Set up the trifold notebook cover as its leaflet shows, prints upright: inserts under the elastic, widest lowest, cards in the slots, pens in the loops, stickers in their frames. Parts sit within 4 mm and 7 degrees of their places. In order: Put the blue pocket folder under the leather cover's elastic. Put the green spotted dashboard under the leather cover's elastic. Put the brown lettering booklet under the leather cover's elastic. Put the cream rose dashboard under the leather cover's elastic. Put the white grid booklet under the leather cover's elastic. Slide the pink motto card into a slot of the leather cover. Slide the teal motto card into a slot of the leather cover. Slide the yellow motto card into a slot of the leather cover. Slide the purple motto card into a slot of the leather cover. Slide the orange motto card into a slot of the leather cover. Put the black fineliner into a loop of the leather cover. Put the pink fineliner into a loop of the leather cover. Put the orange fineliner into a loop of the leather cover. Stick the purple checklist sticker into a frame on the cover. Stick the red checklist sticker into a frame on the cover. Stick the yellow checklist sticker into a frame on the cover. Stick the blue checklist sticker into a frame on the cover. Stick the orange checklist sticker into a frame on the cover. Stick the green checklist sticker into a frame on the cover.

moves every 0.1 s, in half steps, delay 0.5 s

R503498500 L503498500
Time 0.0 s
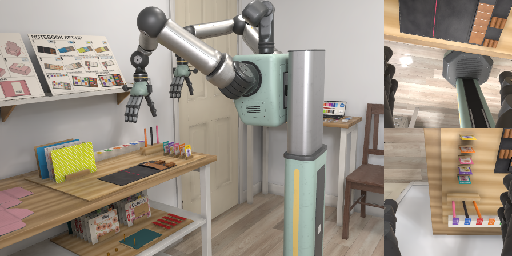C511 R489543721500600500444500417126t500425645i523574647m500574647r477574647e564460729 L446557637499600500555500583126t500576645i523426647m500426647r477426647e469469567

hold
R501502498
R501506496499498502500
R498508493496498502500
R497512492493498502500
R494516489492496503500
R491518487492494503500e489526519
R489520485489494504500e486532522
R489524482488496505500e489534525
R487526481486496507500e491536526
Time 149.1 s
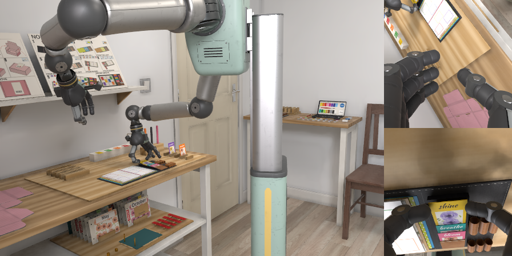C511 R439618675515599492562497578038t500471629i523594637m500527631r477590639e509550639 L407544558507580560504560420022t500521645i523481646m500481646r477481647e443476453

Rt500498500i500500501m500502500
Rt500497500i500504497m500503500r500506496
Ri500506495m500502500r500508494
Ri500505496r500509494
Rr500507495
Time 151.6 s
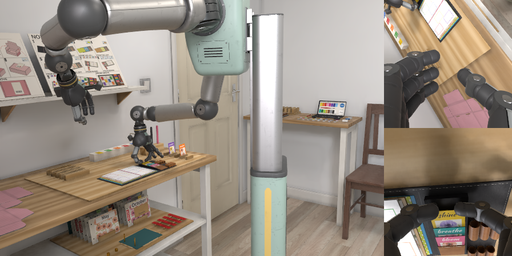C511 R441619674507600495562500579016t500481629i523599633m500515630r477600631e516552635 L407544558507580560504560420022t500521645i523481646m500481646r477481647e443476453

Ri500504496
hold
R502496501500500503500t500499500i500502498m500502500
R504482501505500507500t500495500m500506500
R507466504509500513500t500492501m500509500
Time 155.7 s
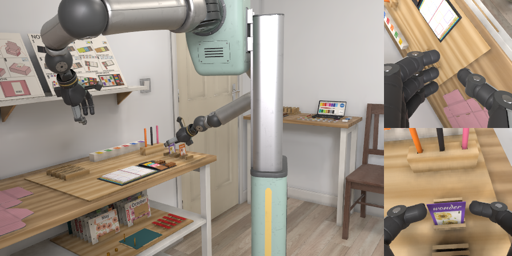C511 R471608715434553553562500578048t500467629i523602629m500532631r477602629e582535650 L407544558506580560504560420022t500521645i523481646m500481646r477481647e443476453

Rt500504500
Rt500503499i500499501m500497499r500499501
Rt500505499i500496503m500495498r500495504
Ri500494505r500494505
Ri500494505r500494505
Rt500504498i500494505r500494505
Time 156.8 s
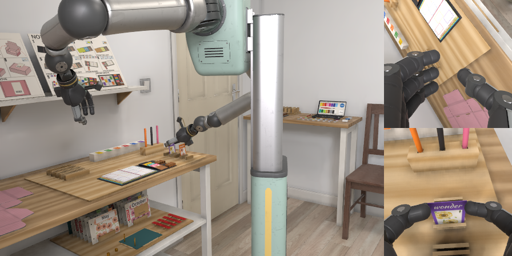C511 R471608715433553553562500578038t500471629i523596634m500526631r477596635e582535650 L407544558507580560504560420022t500521645i523481646m500481646r477481647e443476453

R504494498503500505500
R501482498i500496502m500494498r500496502e506494505
R498468499i500497502r500496502
R493454496495500493500
R485446490489500488500
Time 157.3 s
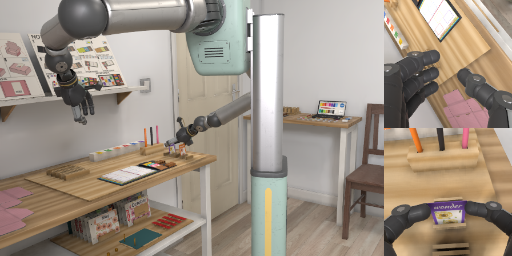C511 R471607715433552553562500578038t500471629i523586641m500526631r477588640e582535650 L407544558507580560504560420022t500521645i523481646m500481646r477481647e443476453

R479448484486500483500t500503499i500501499m500496499r500501500
R476454479481500479500i500504498r500504498
R471462472480498475500i500506497r500505497e477496551
R471474469477498472500i500506497r500505497e460504553
R472484471477500472500
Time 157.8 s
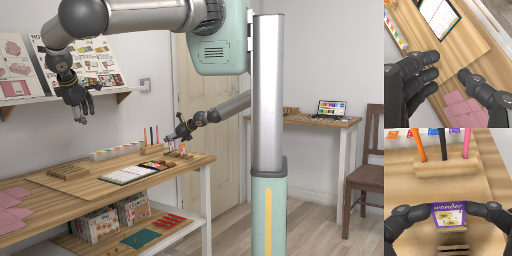C511 R469598713435556552562500578038t500471629i523582643m500527631r477583643e585532653 L407544558507580560504560420022t500521645i523481646m500481646r477481647e443476453

R474492469478500473500i500501499m500495498
R477502469480500475500t500504499i500499500m500494498r500499501e400560490
R477510469480500475500i500497501r500497502e371576460
R474514469481500476500i500496502e347576439
R474516472483500477500i500496502e329564413
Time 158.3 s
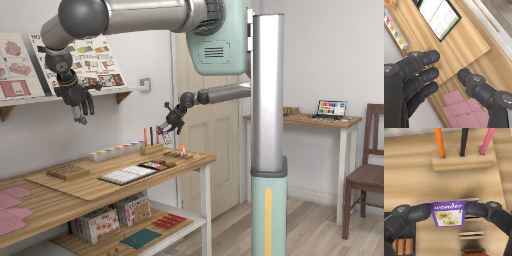C511 R462590707449576540562500579038t500471629i523588640m500527631r477588640e580532662 L407544558506580560504560420022t500521645i523481646m500481646r477481647e443476453

R474520475484500481500i500497502r500498501e318546380
R472528465481500479500e323522368
R467540450477498475500e357498403
R461544445475498471500i500498501r500498501e405486460
R460546452475500471500e441488501
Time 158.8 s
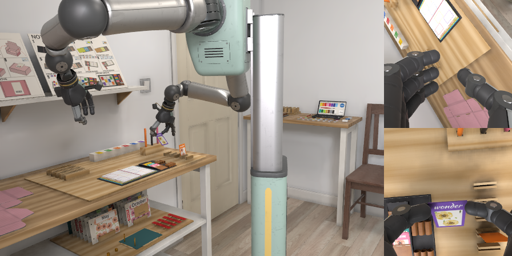C511 R456593699470592525563499578038t500471629i523585641m500527631r477587641e544550652 L407544558506580560504560420022t500521645i523481646m500481646r477481647e443476453

R460548455475500471500e453488520
R460548457477500472500i500501500e453484533
R463542460480500475500r500499500
R472532468484500478500
R484522478489500485500i500499500r500499500
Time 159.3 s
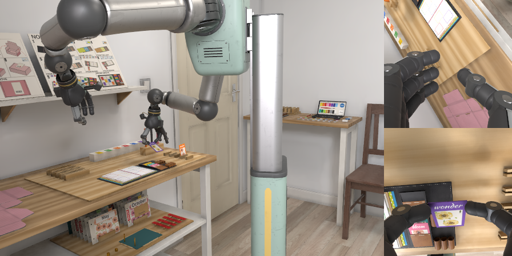C511 R446603687492600506562500578038t500471629i523582643m500527631r477584642e511551632 L406544558507580560504560420022t500521645i523481646m500481646r477481647e443476453

R491512487492500493500
R495506493497500497500t500503499i500502499m500496499r500502499
R500502497498500499500i500505497r500505498
R501500498i500506497r500506497
Ri500505497m500496498r500505497
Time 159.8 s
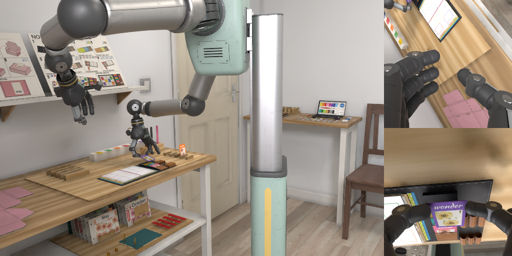C511 R438613678515598489562499578038t500471629i523583643m500527631r477583643e500547640 L406544558507580560504560420022t500521645i523481646m500481646r477481647e444476453

hold
R497498503502500501500
R487498509505500504500
R477500517506498505500
R475500520508498507500
R477500517506498508500
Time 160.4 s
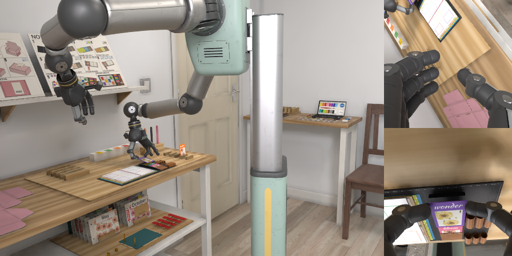C511 R437614677517598487562500578038t500471629i523589640m500527631r477588640e499546641 L407544558507580560504560420022t500521645i523481646m500481646r477481647e444476453

R489504509
R499506502
R503506500
R504504498
R506502500
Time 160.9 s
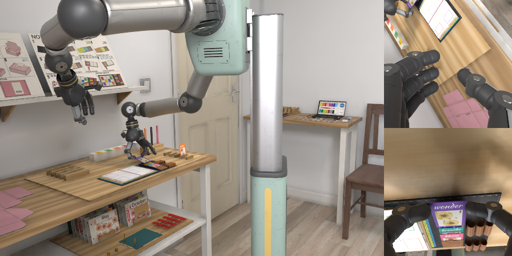C511 R432615680513599492561498579038t500471629i523590639m500527631r477589639e499545647 L407544558507580560504560420022t500521645i523481646m500481646r477481647e444476453

R507500498
R507498492
R505500491
R508502494
R511502496
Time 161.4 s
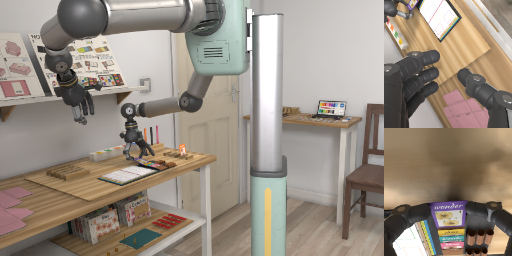C511 R431616681512599493561498579038t500471629i523590639m500527631r477590639e499545648 L407544558507580560504560420022t500521645i523481646m500481646r477481647e444476453

R511500496
R512500495498500499500
R512502492498500496500
R509502492497500495500
R507502495
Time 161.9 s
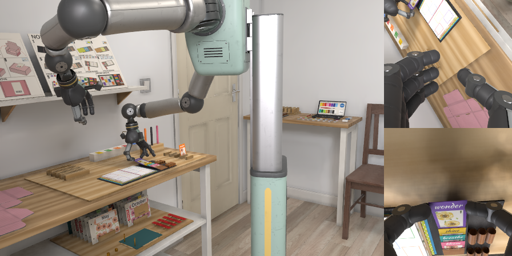C511 R433617679512599493561499579038t500471629i523590639m500527631r477590639e501546646 L407544558507580560504560420022t500521645i523481646m500481646r477481647e444476453

hold
hold
hold
R499496502
R495496506
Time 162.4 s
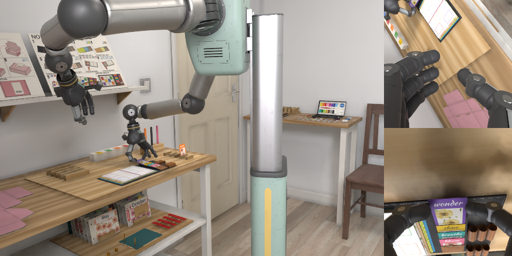C511 R435618678515599491561498579038t500471629i523590639m500527631r477590639e501546645 L407544558507580560504560420022t500521645i523481646m500481646r477481647e444476453

R492494509502500501500
R493494508
R497492503
R504492498
R511492494
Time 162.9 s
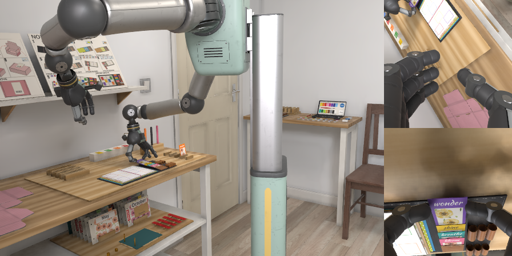C511 R434618678515598491561498579038t500471629i523590639m500527631r477590639e500546646 L407544558507580560504560420022t500521645i523481646m500481646r477481647e444476453

R516492490
R519492487
R519492487498500499500
R518494489
R514494493
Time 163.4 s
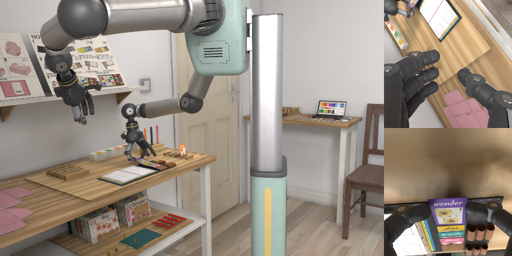C511 R434616679514599492561498579038t500471629i523590639m500527631r477590639e500546645 L407544558507580560504560420022t500521645i523481646m500481646r477481647e444476453

R510496495i500501499m500498500r500501499
R505498497t500500501i500512491m500502501r500512491
R504498498t500499500r500511492
Rm500502501r500509493
Ri500505496r500505496
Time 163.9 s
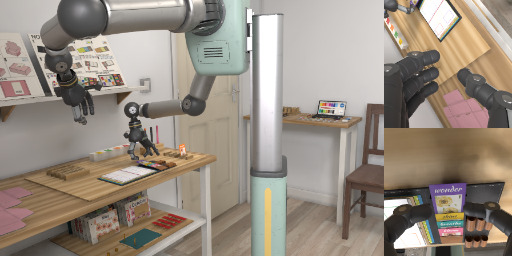C511 R438615676515598491561498579032t500473629i523590639m500523629r477590639e502548639 L407544558507580560504560420022t500521645i523481646m500481646r477481647e444476453

hold
hold
R498498506502500501500t500501500
R492498509502500504500t500505500m500496500
R490498512502500504500m500493500
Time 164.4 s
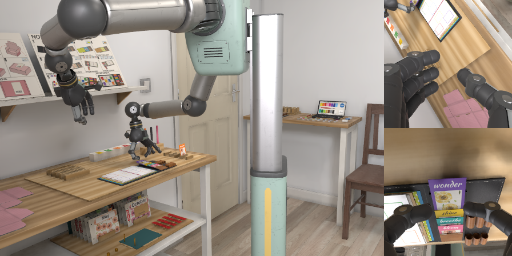C511 R439614675515598491561498579034t500473629i523602629m500525630r477602630e503548639 L407544558507580560504560420022t500521645i523481646m500481646r477481647e444476453

R490498512502502504500m500495500
R490498512502502504500t500503500m500495500
R490500512502500504500m500495500
R491502511502500504500t500503500
R492504509502500504500t500503500
R491504511502500504500t500504500
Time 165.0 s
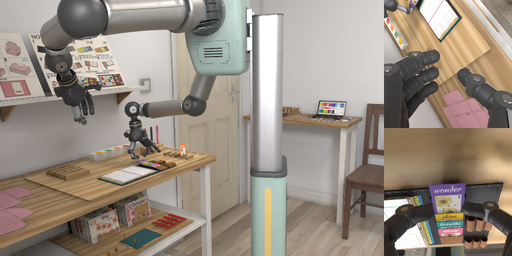C511 R437614677513599492561498579027t500477629i523603629m500521630r477603629e502548641 L407544558507580560504560420022t500521645i523481646m500481646r477481647e444476453

R491506511502502504500t500500499
R493508508502502504500t500501499i500498502m500496499r500497503
R495510506t500501500i500499500m500500501r500499500
R498510506t500501500m500499500
R500510503t500502500i500501499m500502500r500501499
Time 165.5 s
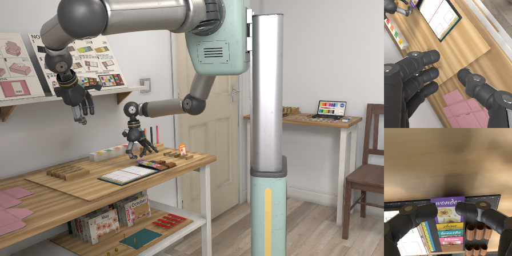C511 R433615680509599494562499579018t500480629i523603629m500515630r477603629e502547645 L407544558507580560504560420022t500521645i523481646m500481646r477481647e444476453

R505508497t500502500i500504496m500501500r500504496
R511504494i500504496r500504496
R512500492r500504496
R511498494i500502498
R509498492
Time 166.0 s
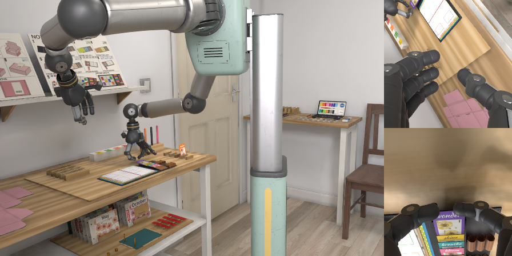C511 R431618682507600495562500578015t500481629i523599632m500514631r477599632e503546648 L407544558507580560504560420022t500521645i523481646m500481646r477481647e444476453

R509500492
R508500494
R510500495
hold
hold
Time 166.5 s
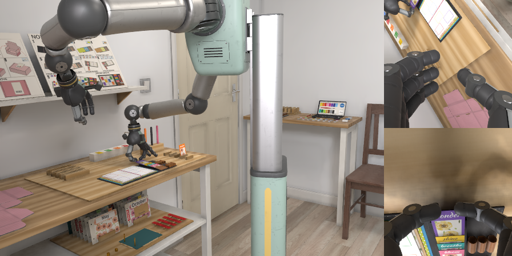C511 R433619680507600495562500578014t500483629i523599632m500515630r477600632e505548646 L407544558507580560504560420022t500521645i523481646m500481646r477481647e444476453

hold
hold
R507498495
R513498491
R519500487
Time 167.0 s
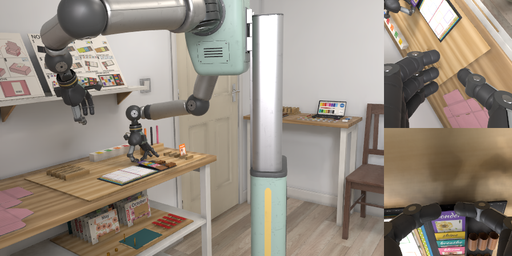C511 R435619679507600494562500578014t500483629i523599632m500515630r477600632e506548645 L407544558507580560504560420022t500521645i523481646m500481646r477481647e444476453

R519500487
R515500489
R511500494
R510502495
R508500497
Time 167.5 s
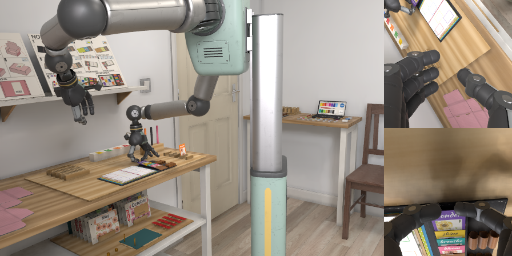C511 R436619678507600495562500578014t500483629i523599632m500515630r477600632e508549643 L407544558507580560504560420022t500521645i523481646m500481646r477481647e444476453

hold
hold
hold
R504482501505500507500t500496500m500504500
R507464504511500515500t500493500m500507500
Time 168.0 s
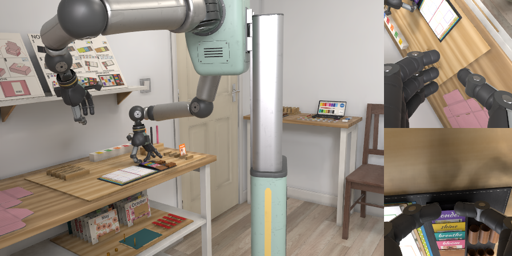C511 R439620675507600495562500578014t500483629i523599632m500515630r477600632e510550640 L407544558507580560504560420022t500521645i523481646m500481646r477481647e443476453

R513452503514500520500t500490501m500510500
R515444507517500523500t500488501m500512500
R521440513520500525500t500488500m500511500
R527444515522500527500m500508500
R537452521522500527500t500495500
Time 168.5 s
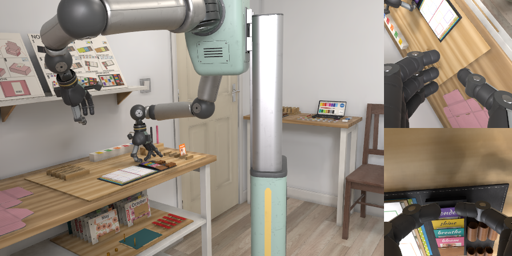C511 R440617675504600497562500578017t500482629i523599632m500516630r477600632e512551639 L406544558507580560504560420022t500521645i523481646m500481646r477481647e443476453

R546462529522500527500e636484560
R556474533522500530500e664458589
R566484534522500530500e672428610
R572492536522500530500e657406606
R575496539522498530500e630400576
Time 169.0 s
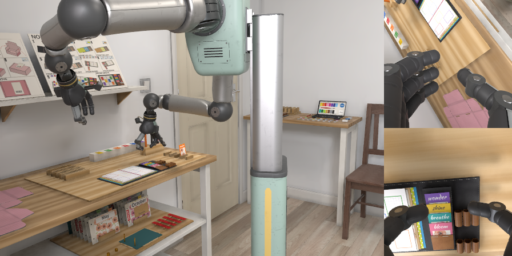C511 R445601679479596517562500578046t500467629i523599632m500531631r477600632e536554637 L407544558507580560504560420022t500521645i523481646m500481646r477481647e443476453

R578500541522500530500e606414534
R581500544523502531500e588432499
R583500545525502529500
R578500544523500528500
R565500535520500523500
